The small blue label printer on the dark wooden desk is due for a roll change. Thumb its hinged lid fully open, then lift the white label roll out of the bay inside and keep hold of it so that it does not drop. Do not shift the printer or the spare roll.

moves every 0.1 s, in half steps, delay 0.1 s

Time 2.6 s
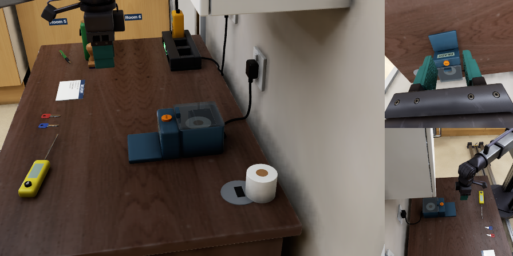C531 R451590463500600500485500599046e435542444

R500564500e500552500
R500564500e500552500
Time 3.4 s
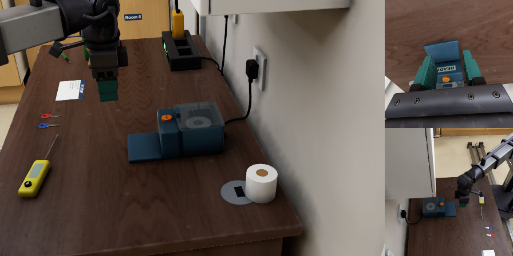C531 R451610463500600500485500599046e435562444

R500558500e500552500
R500546500e500546500
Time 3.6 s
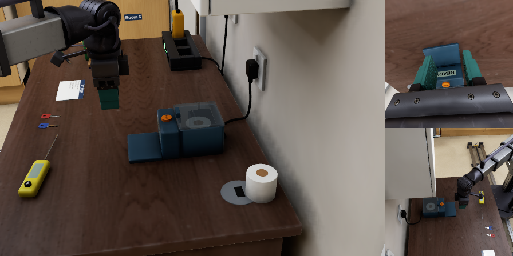C531 R451615463500600500485500599046e435567444

R500528500e500528500
hold
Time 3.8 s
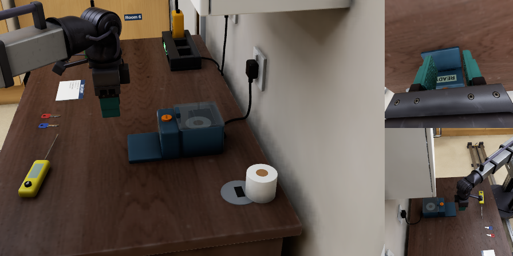C531 R451618463500600500485500599046e435569444

hold
R528498494502500490500
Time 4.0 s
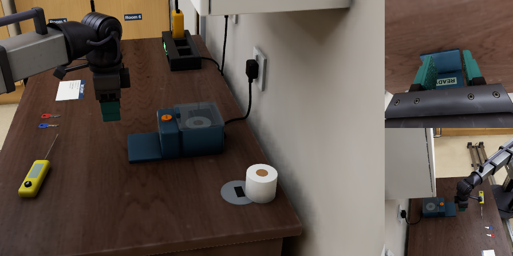C531 R451619463500600500485500599046e435571444

R556498487502500477500
R586496482503500469500
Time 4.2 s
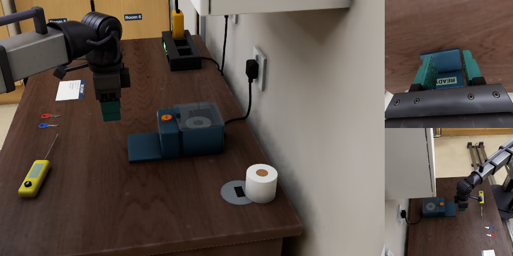C531 R453619462502600501485500599046e435571443

R599494482504500467500
R610490487506500468500
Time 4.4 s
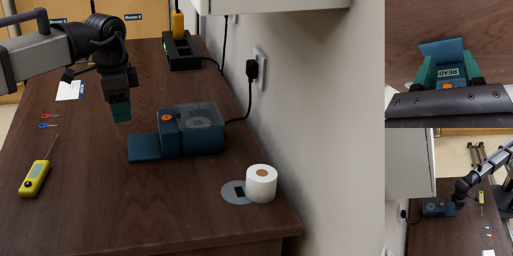C531 R463619460514599502485500599046e440571441

R611488495505498470500
R606490502503500480500
